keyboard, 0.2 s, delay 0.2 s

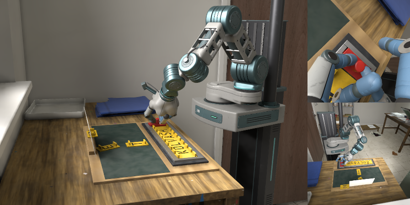R 20 383 1284, -19 75 63, 96 1 28, 16, tips 0 -17 157, 62 0 158, 0 18 158, 24 0 98. Camera 425, 0 24 97, 100 -1 0

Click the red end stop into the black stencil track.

> r5 x15 thumb 0 4 -1 middle 0 -3 -2
